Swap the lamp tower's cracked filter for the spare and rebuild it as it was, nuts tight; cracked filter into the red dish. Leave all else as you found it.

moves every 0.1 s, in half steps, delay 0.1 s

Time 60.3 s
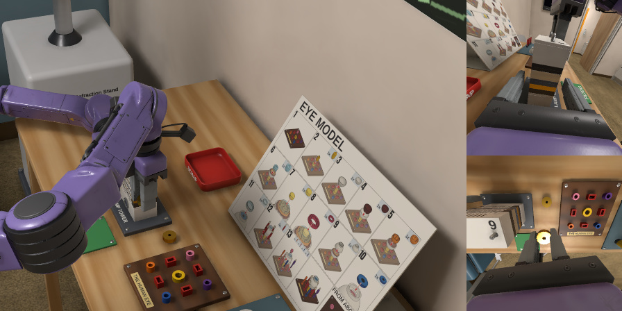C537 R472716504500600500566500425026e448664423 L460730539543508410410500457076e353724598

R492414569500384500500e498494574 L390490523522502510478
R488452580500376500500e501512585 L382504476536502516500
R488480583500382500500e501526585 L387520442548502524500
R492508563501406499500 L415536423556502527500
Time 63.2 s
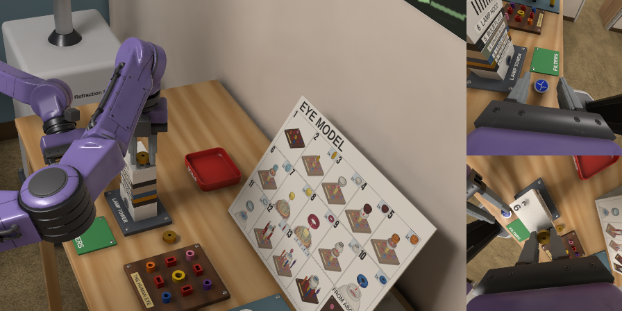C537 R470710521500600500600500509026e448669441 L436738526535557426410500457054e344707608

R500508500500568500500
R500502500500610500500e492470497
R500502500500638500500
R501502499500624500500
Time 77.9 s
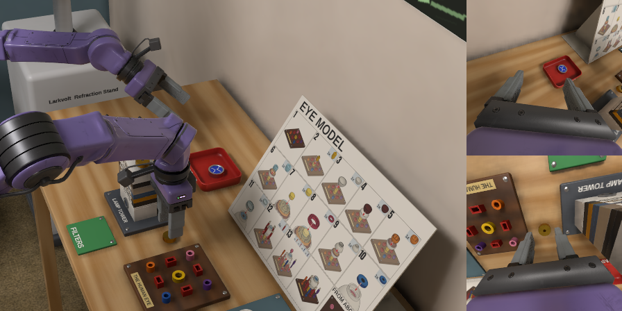C537 R485741506500600500455500589042e439650446 L484721586580557482478500403080e358698606

hold
hold
hold
hold
R500514500
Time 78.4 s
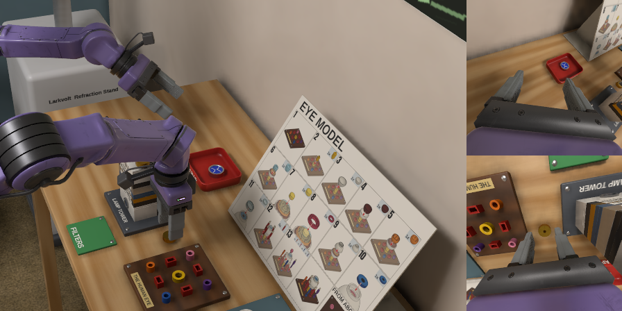C537 R485742506500600500455500589042e439650446 L482721588579558481477500403080e356698607

R501530501
R501540501
R500540500
R500528500
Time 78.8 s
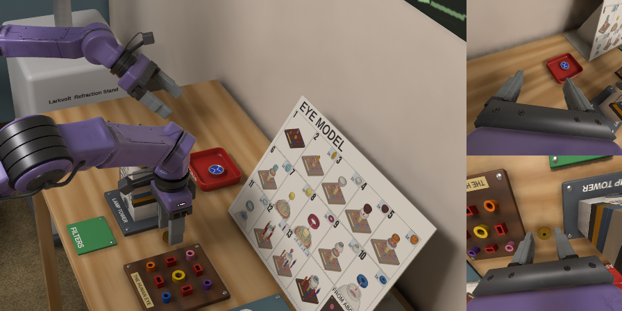C537 R485747507500600500455500589042e440652448 L482721588579558481477500403080e356698607

R499516499499500499472
hold
hold
R500500500500500500500
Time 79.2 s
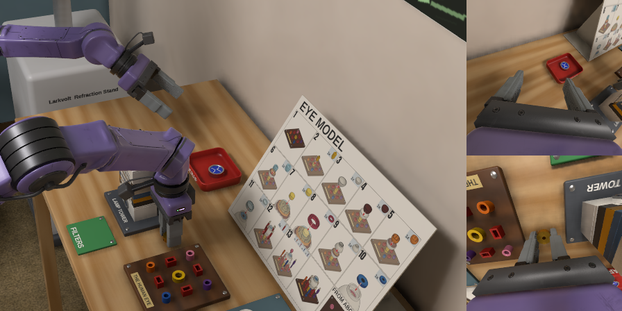C537 R485749507500600500455500589026e440653448 L482721588579558481477500403080e356698607

R500496500
R500478500
R500452500 L500500500
R500418500500498500500
R499394501500490500500
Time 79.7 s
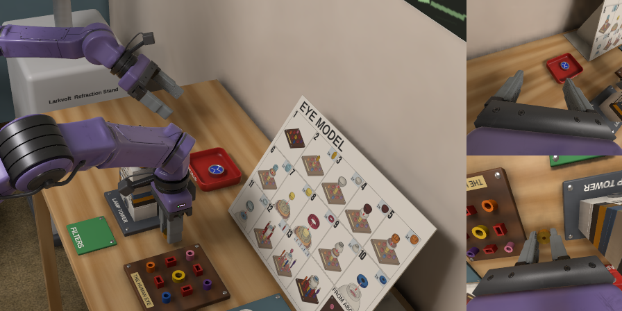C537 R485743507500600500455500589026e439650447 L482721588579558481477500403080e356698607

R496386504500460500500e488466471
R494390508499424501500
R492406509499390501500
R492420509499370501500
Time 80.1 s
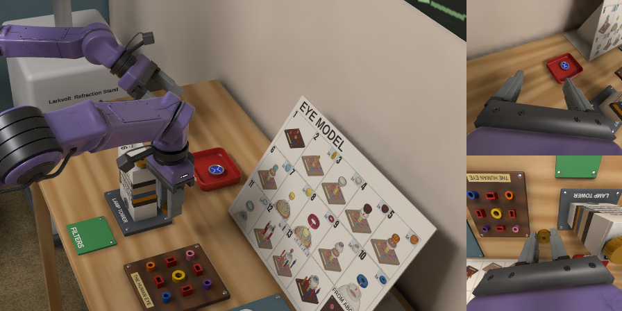C537 R485726508500600500429500570026e437646443 L482721588579558481477500403080e356698607

R492430509500362500500
R491434511500358500500e514514477
R491438514500356500500e515518481
R489442515500356500500e515520487
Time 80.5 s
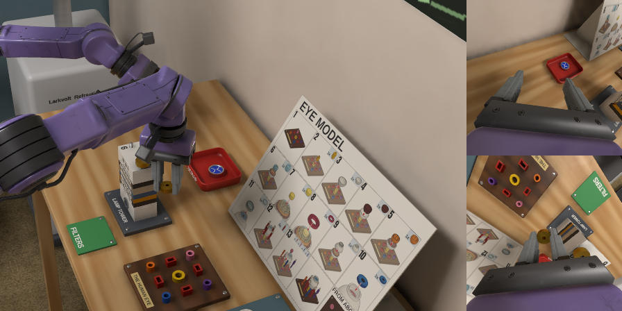C537 R483715509500600500400500502026e439647439 L482721588579558481477500403080e356698607

R488448519500356500500e513520494
R483456523500356500500e514522501
R477464528500354500500e512522508
R472474535500354500500e513526515
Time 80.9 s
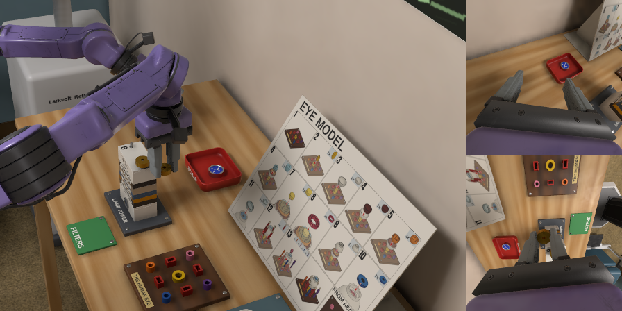C537 R481707513500600500428500430026e441650438 L482721588579558481477500403080e356698607

R468484542500356500500e511528522
R465492547500356500500e513534526
R462496550500356500500e511536530
R460498551500354500500e511538536
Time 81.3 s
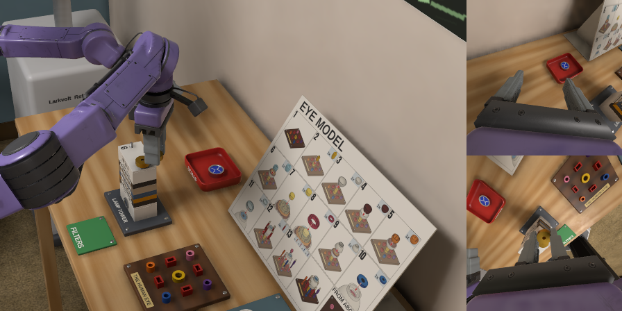C537 R475705520500600500499500400026e443655442 L482721588579558481477500403080e356698607

R459500553500354500500e508538539
R459500553500356500500e505538541
R459500553500356500500e503538546
R460500551500356500500e500540545
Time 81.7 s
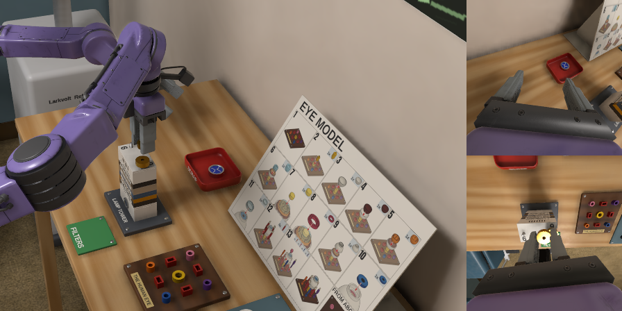C537 R469705528500600500570499429026e444661449 L482721588579558481477500403080e356698607

R465506547501358501500e500542543
R469512541500366500500e501544537
R479518527500390500500
R486522515500418500500
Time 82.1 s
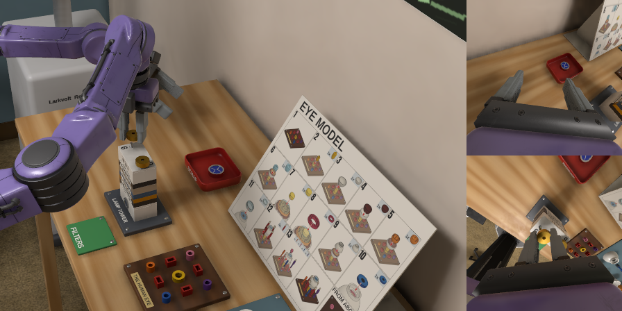C537 R464707535500600500600500494026e444668455 L482721589579558481477500403080e356698607

R494518505500450500500
R499510501
hold
hold
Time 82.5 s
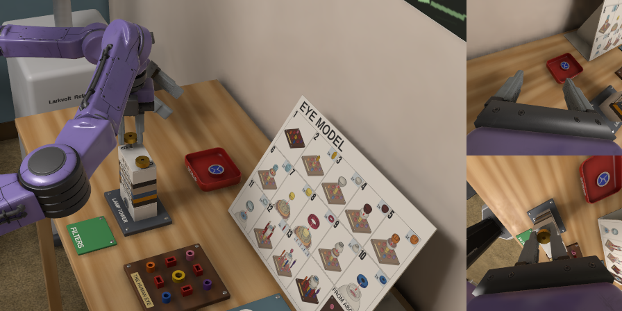C537 R463709535500600500599500516026e444671455 L482721588579558481477500403080e356698607

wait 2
R500500500
R503502500
R504506499
R503510497
R501512499
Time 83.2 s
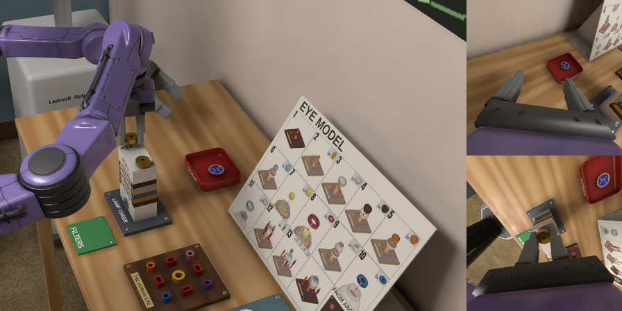C537 R463710535500600500599500516026e444671455 L482721588579558481477500403080e356698607

R500514500
R500512500500524500500
R499508499500568500500
R499502499500610500500e495472494
